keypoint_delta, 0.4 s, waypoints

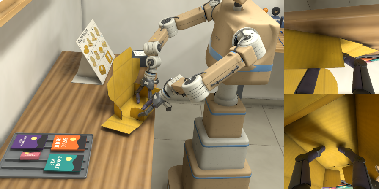R 29 1029 1737, -24 95 -21, 67 0 -74, 34, tips 0 -25 145, 0 25 146. L 24 1005 1605, -71 70 7, -9 0 -100, 0, tips 0 22 145, 0 7 140. Base. Camera 1048, 2 49 87, 100 -3 0

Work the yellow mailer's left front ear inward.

R500510503487501519516501485t500489502i500512503 L520526493470464507471464507t500490497i500506497 B500500500
